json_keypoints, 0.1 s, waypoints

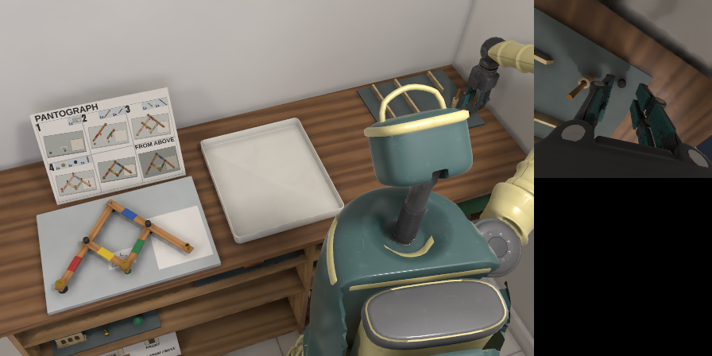R 820 -582 79, 0 0 -100, -92 -40 0, 38. Base. Camera -548 384 1497, 62 -10 -78, -15 -99 1
{"arm": {"points": [820.3, -582.3, 198.7, 846.7, -570.3, 78.7, 793.5, -593.2, 78.7]}, "base": [0.0, 0.0, 0.000]}

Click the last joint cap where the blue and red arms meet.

{"arm": {"points": [819.2, -581.3, 183.6, 846.1, -569.7, 63.6, 792.9, -592.6, 63.5]}, "base": [0.0, 0.0, -0.001]}
